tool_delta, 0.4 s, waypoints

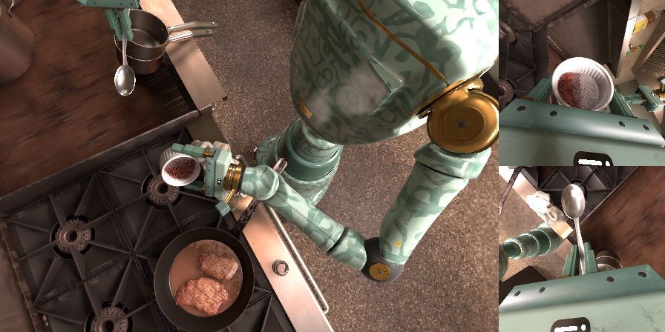R -274 585 456, -3 96 -29, -100 -2 2, 10. L -163 693 184, -97 3 23, 11 -81 58, 88. Camera 1907, 1 97 25, 100 -1 0

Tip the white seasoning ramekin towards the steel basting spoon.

R523506504505493484490 L477484522516488527488
